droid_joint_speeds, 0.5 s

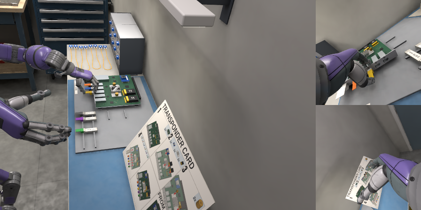R joints 39 75 41 139 -115 95 -42, 421 -355 414, 86 43 -27, 35 -89 -30, 96, tips 15 -12 123, 21 106 124, 4 106 125, -13 107 122. L joints 51 55 -33 124 28 -72 49, 515 236 50, 18 0 -98, -98 -1 -18, 35, tips 16 -23 124, 26 -73 125, 9 -74 124, -10 -40 62. Torso joints 439. Base. Camera 487 -845 815, 28 74 -61, 96 -27 11

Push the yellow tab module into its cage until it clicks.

[0.00, 0.01, 0.00, 0.00, 0.00, 0.00, 0.01, 0.00, 0.000, 0.000, 0.000, 0.000, 0.000, 0.000, 0.000, 0.000, 0.000, 0.000, 0.000, 0.000, 0.00, 0.01, 0.00, 0.00, 0.00, 0.00, 0.00, 0.76, -0.016, 0.105, 0.066, 0.003, -0.055, 0.025, 0.003, -0.049, 0.029, 0.000, 0.000, 0.009, 0.000, 0.000, 0.000, 0.000]
